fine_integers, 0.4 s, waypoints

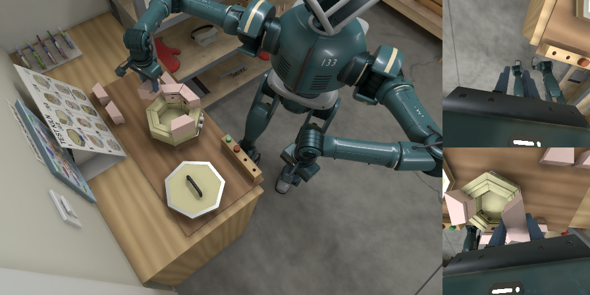R 349 -470 1033, 0 1 -100, -11 -99 -1, 39. L 401 113 992, 1 0 -100, -36 -93 0, 27. Base. Camera 831 69 1872, -41 -21 -89, -48 88 2
34932,-47006,103342,-31306,1653,-65,3943,40052,11315,99196,-30866,5801,-102,2677,0,0,0

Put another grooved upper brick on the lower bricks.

34864,-47044,101661,-31357,1519,51,2961,40033,11341,99201,-30866,5801,-105,2677,5,-6,-1
